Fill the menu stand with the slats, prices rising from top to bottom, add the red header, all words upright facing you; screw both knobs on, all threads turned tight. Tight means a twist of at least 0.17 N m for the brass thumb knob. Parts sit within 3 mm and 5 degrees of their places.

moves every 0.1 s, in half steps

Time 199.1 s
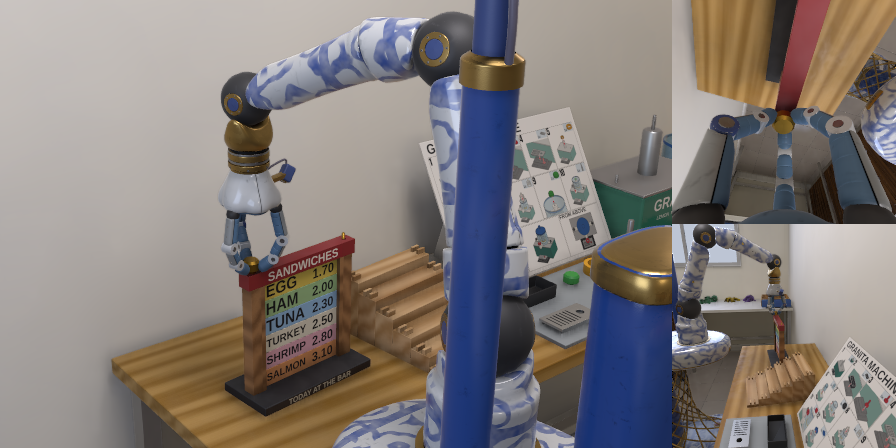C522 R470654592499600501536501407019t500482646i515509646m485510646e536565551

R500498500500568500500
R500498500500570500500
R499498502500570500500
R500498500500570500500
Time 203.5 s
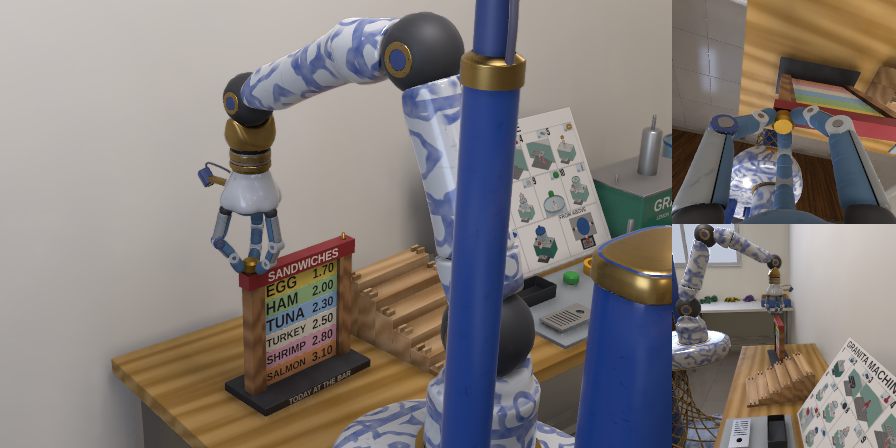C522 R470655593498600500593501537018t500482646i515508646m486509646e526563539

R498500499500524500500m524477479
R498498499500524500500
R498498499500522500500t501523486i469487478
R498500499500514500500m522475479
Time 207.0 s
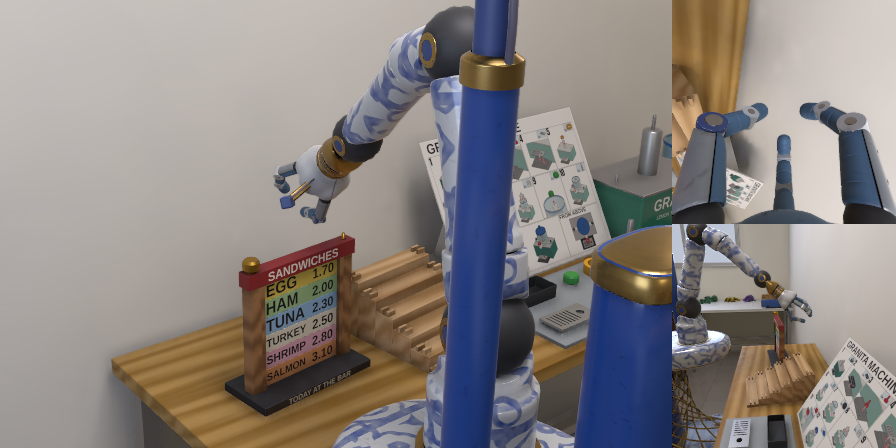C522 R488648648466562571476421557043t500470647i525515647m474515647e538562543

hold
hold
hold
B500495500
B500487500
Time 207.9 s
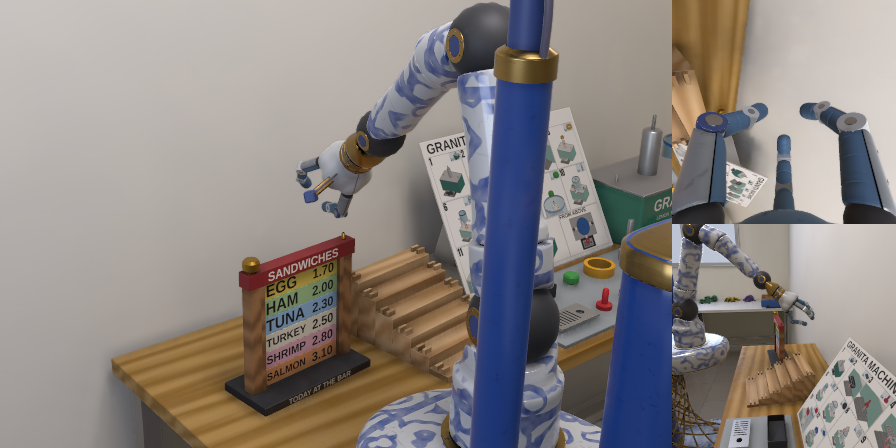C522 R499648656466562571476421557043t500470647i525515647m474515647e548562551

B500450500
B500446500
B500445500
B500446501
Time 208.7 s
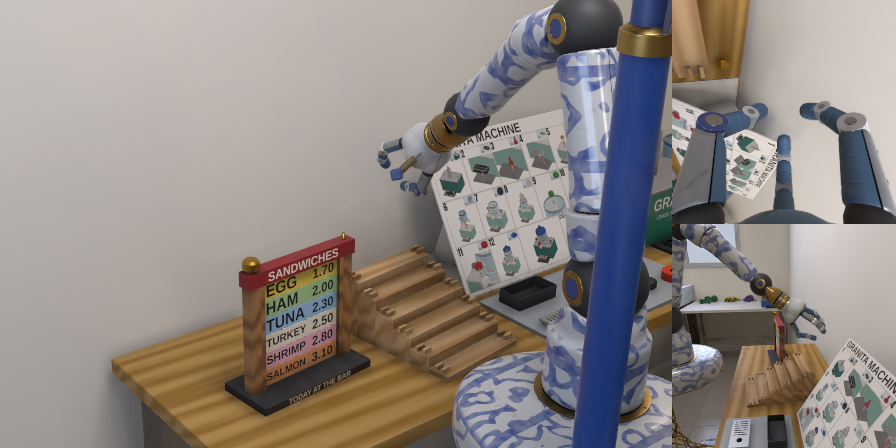C522 R534648683465562571476421557043t500470647i525515647m474515647e583562578

B501472500
B500481500
R499500497501500498500 B499490500
hold
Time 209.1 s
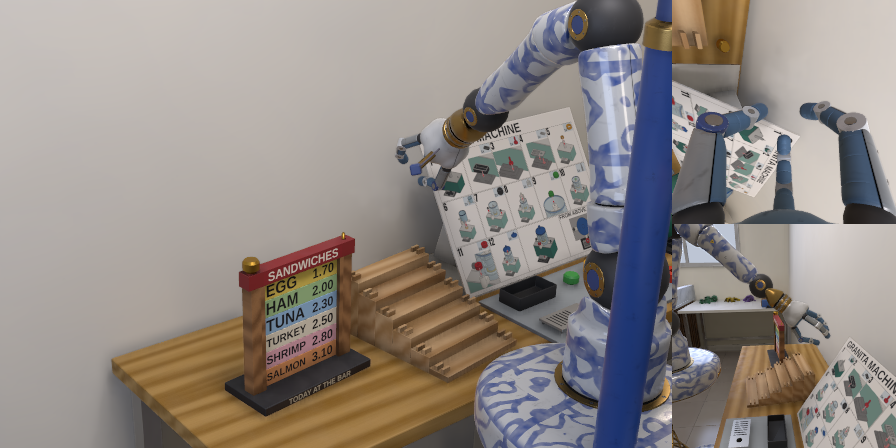C522 R541648688466562571476421557043t500470647i525515647m474515647e590562583

hold
hold
hold
R494480504
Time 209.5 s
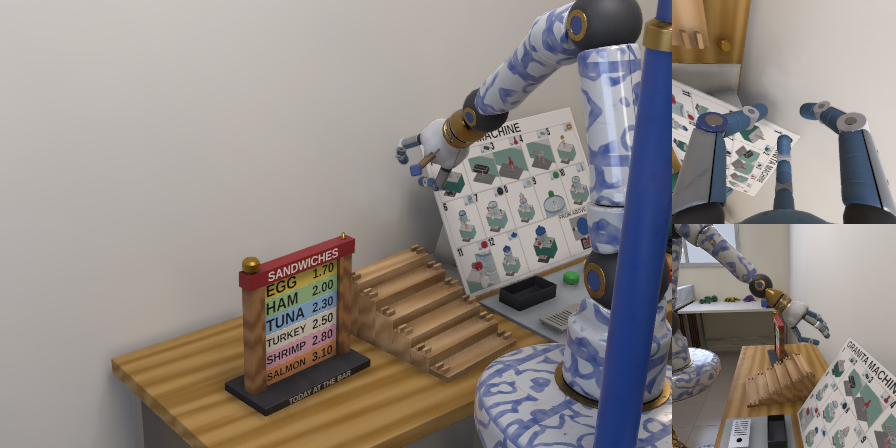C522 R541648688466562571475421557043t500470647i525515647m474515647e590562583

R480464511
R456472527
R433494541
R441522536
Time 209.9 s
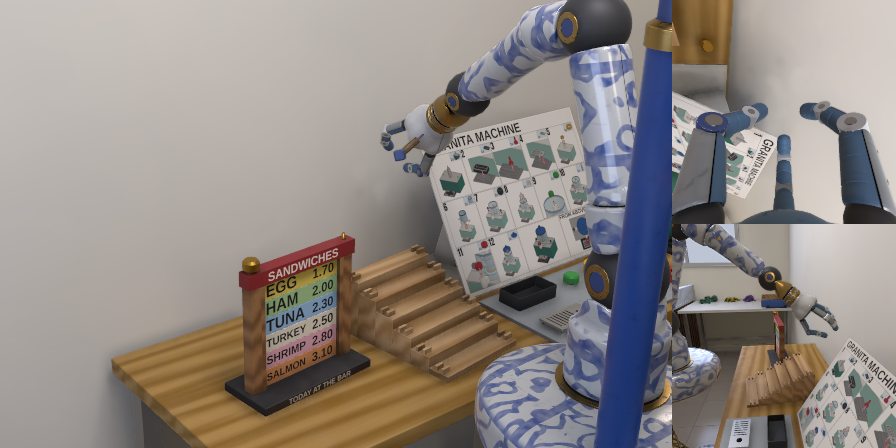C522 R532643693466562571475422557043t500470647i525515647m474515647e585564586

R465546520
R486556507
R497556503501498498500
R502540501501492487500
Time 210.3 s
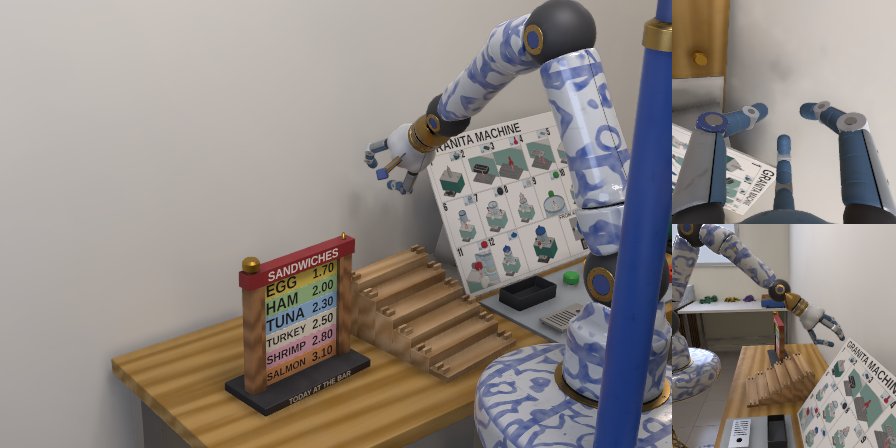C522 R527654696466562571474422557043t500470647i525515647m474515647e577568591

R500524500503480473500
R498516499503462451500
R499514502502444434500
R500514504500432424500
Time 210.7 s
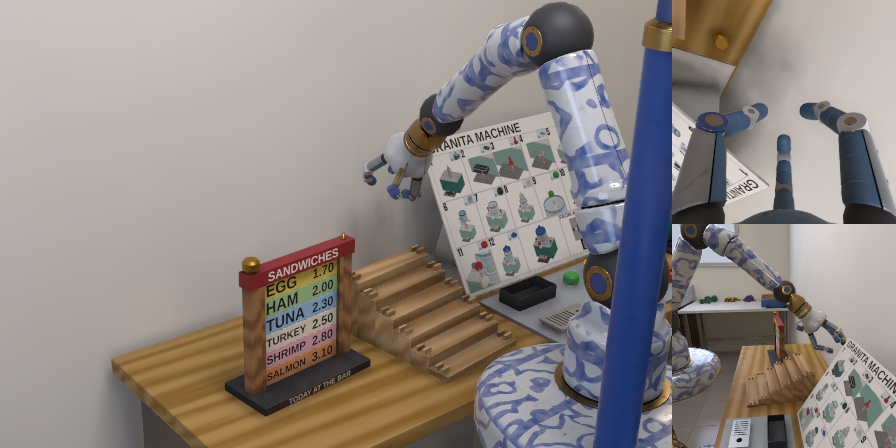C522 R527659696471572563436436542043t500470647i525515647m474515647e579570596

R500512504499424421500
R499512502495416424500
R497512501491412429500
R499514502488410436500
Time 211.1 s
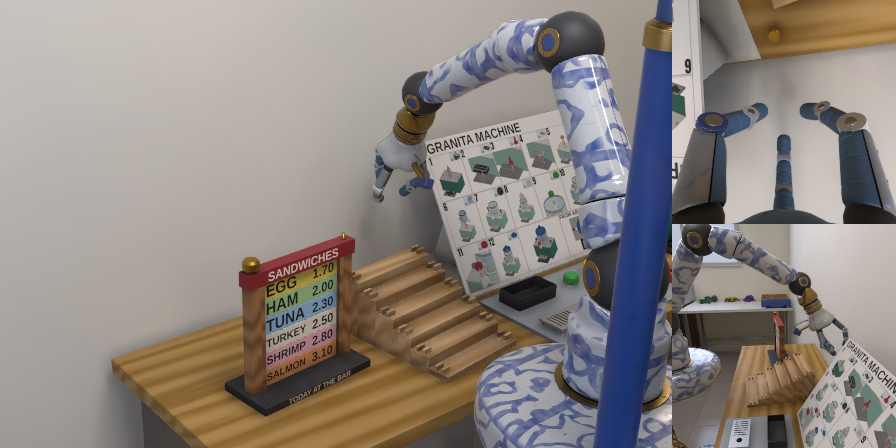C522 R527662696483587547402485490043t500470647i525515647m474515647e586576608

R497516503486406440500
R497516503482402445500
R497516503478400449500
R499516502475400457500
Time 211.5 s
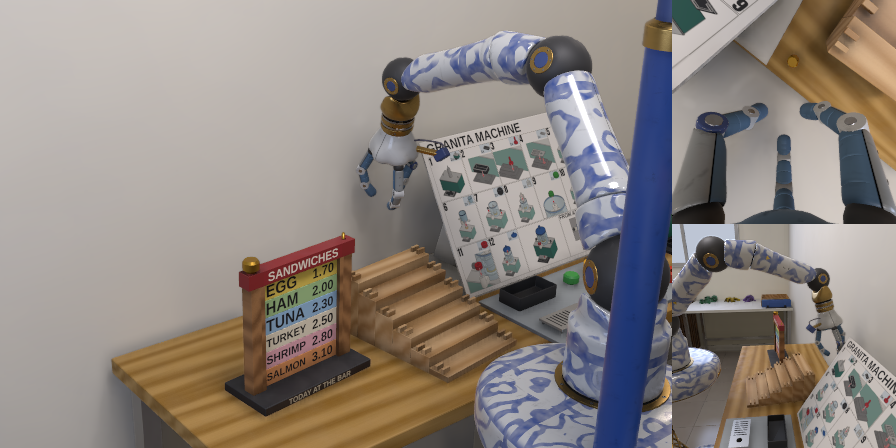C522 R527666696495596526434516427043t500470647i525515647m474515647e585588621

R499516502474402463500
R499516502476414470500
R499518502479430478500
R498520499486456487500
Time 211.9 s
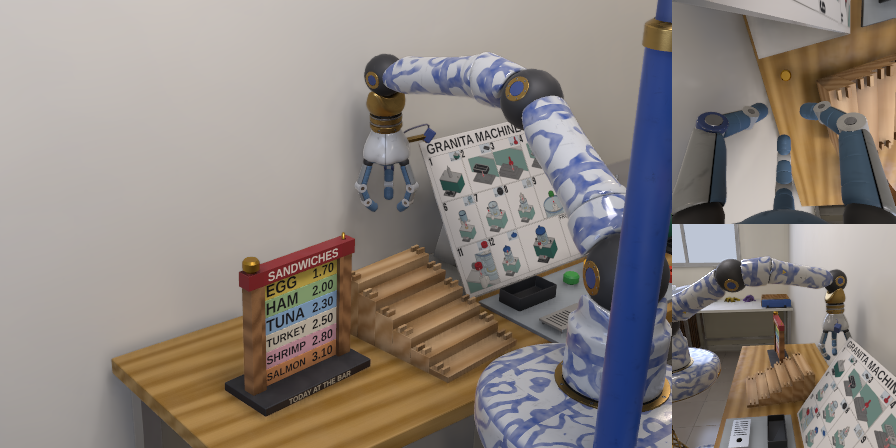C522 R527670696506599509495509401043t500470647i525515647m474515647e577603629

R500530500493480495500
R502558501
R502586501500498500500
R500606500
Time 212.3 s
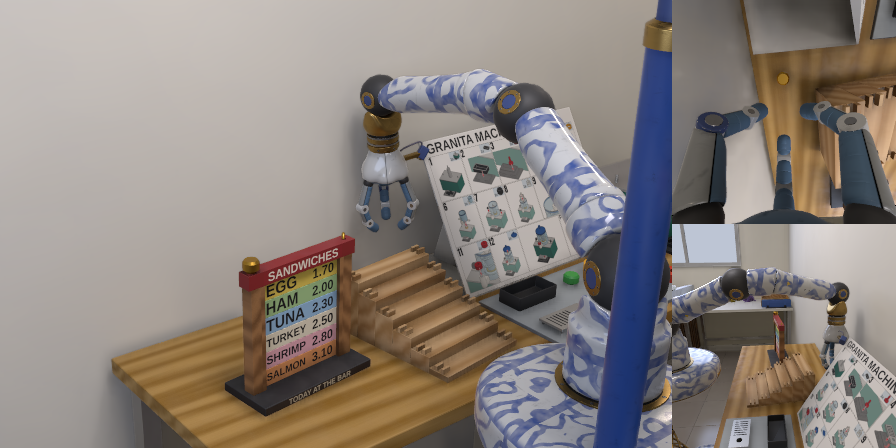C522 R527682696508600506505506400043t500470647i525515647m474515647e576608632

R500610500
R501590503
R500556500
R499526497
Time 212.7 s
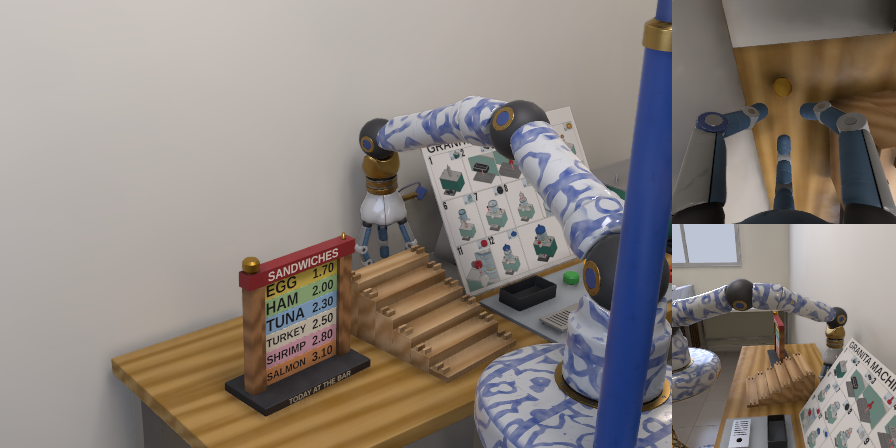C522 R528701696508600506505506400043t500470647i525515647m474515647e575616634

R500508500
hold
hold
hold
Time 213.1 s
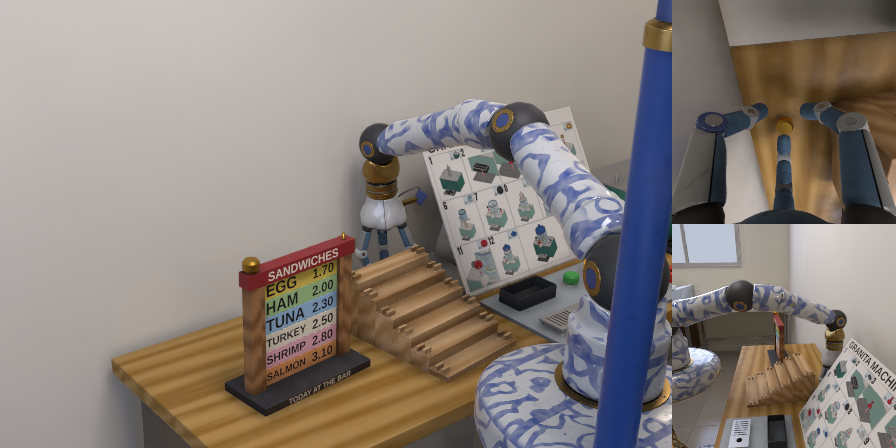C522 R528702696508600506505506400043t500470647i525515647m474515647e576616635

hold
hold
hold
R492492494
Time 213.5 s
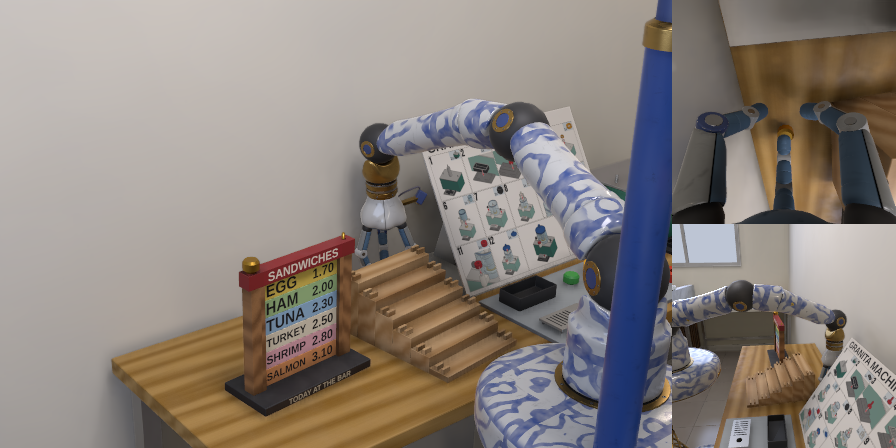C522 R527702696507600506505506400043t500470647i525515647m474515647e576616635

R480486485499502502500
R468488478494506508500
R463496474490510513500
R474508480491508511500
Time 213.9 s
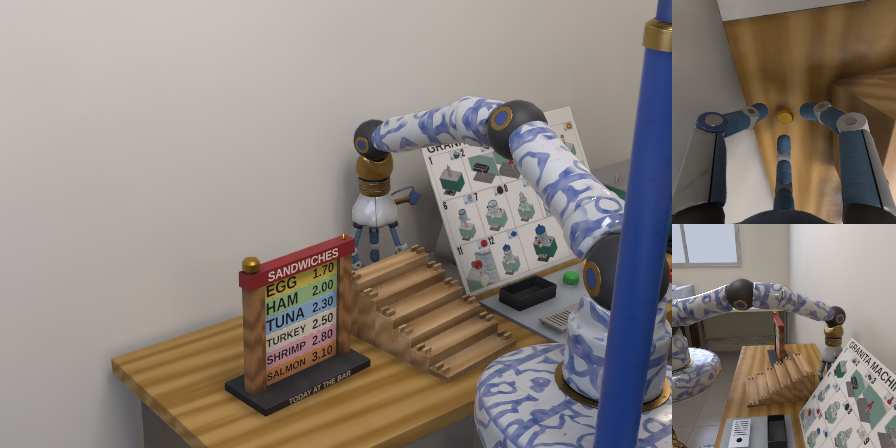C522 R521700692502600502500502400043t500470647i525515647m474515647e575615634

R487514490495504507500
hold
hold
R500500500
hold
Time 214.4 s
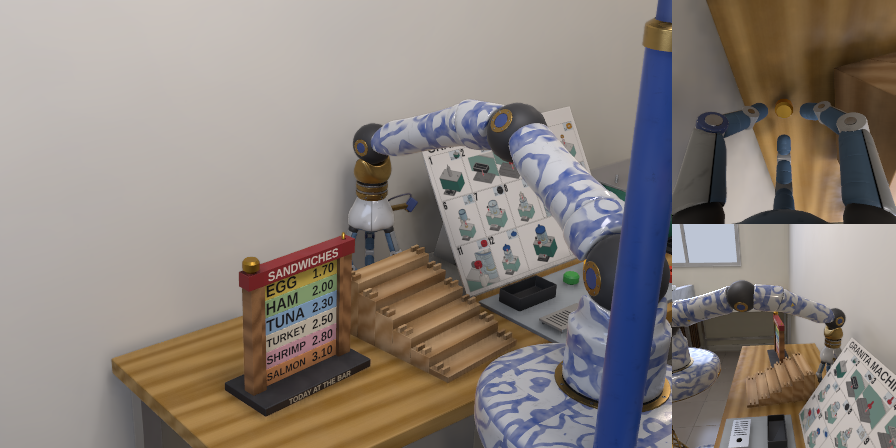C522 R519702690499600500498500400043t500470647i525515647m474515647e575616634

R500504500
R500518500
R500532500t500503500i498499500m503498500
R500534500t500508500i493496500m505497500
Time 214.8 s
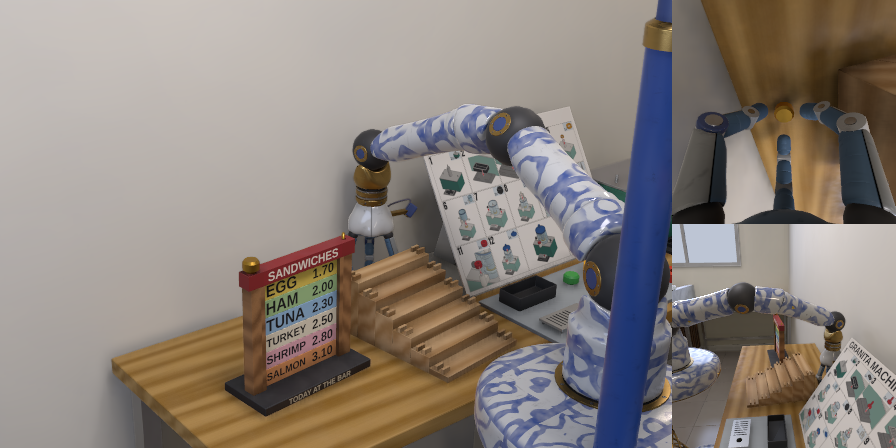C522 R519706690500600500498500400042t500471647i525514647m475514647e574618635

R500526500i491495500m505497500
R501516498t500505500i495497500m505497500
Rt500504500i496498500m505497500
Rt500507497i491495496m510494496
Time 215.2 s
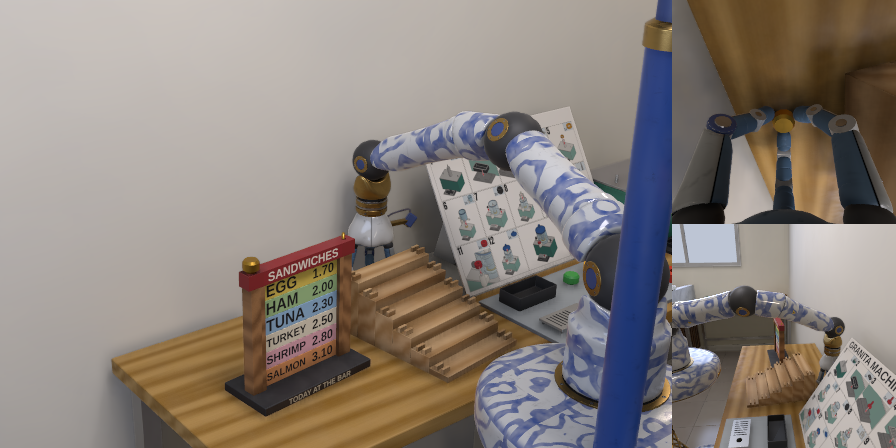C522 R520710690500600500498500400026t500479647i518510647m481511647e574620635

Rt500516493i480489489m520489489
Rt500510496i488493494m512494494
Rt500507497i492495496m508496496
hold
